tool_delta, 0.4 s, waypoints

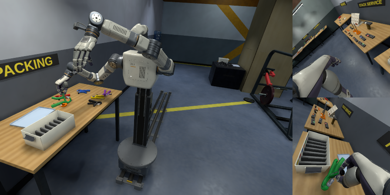R -624 536 1077, 4 99 -11, -76 -5 -65, 4, tips 15 33 124, 16 60 126, 7 45 63, -10 43 56, -22 42 51. L -288 203 717, 0 100 0, 27 0 96, 96, tips 15 12 123, 21 -106 124, 4 -106 125, -13 -107 122, -28 -104 102. Base. Camera 767, 3 44 90, 100 -7 0

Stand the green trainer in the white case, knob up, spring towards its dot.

R599576497495480554496t501509497i502489497m500500500r500500500l500500501 L500500500500500500500
